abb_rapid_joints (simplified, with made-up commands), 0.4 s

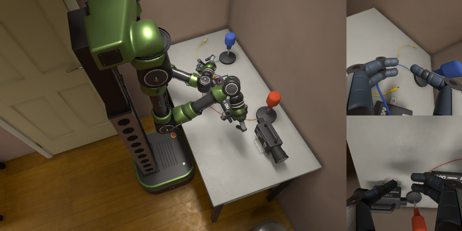R joints 5 -7 129 140 106 58, 396 -320 1068, 0 0 -100, -17 99 0, 25, tips 0 -22 130, 12 21 131, -12 20 130. L joints -44 0 85 -88 -97 -130, 427 170 1007, 9 88 -46, 83 19 52, 22, tips 0 20 129, 12 -19 130, -12 -19 130. Torso joints 776. Base. Camera 26 -808 2134, 8 51 -85, 95 -30 -9
T_ROB_R: MoveAbsJ [5.4,-6.6,129.0,139.7,105.6,58.0], v10, fine, tool0;
T_ROB_R: g_MoveTo 25.4;
T_ROB_R: Set_thumb [0.0,-22.0,129.6];
T_ROB_R: Set_index [11.5,20.6,130.6];
T_ROB_R: Set_middle [-11.5,20.4,130.3];
T_ROB_L: MoveAbsJ [-44.3,-0.4,85.2,-88.3,-97.0,-130.4], v10, fine, tool0;
T_ROB_L: g_MoveTo 22.0;
T_ROB_L: Set_thumb [0.0,20.4,129.2];
T_ROB_L: Set_index [11.5,-18.7,130.2];
T_ROB_L: Set_middle [-11.5,-18.6,130.4];
Set_torso [775.6];
Set_base [0.0,0.0,0.0];

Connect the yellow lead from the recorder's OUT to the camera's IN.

T_ROB_R: MoveAbsJ [-6.2,-8.2,127.9,138.0,106.2,66.2], v150, fine, tool0;
T_ROB_R: g_MoveTo 69.2;
T_ROB_R: Set_thumb [0.0,-43.3,144.1];
T_ROB_R: Set_index [11.5,42.8,145.4];
T_ROB_R: Set_middle [-11.5,42.6,145.4];
T_ROB_L: MoveAbsJ [-31.7,-0.5,88.0,-81.6,-97.4,-119.2], v150, fine, tool0;
T_ROB_L: Set_thumb [0.0,20.2,129.6];
T_ROB_L: Set_index [11.5,-19.1,130.2];
T_ROB_L: Set_middle [-11.5,-18.5,130.4];
Set_base [0.1,0.0,0.0];
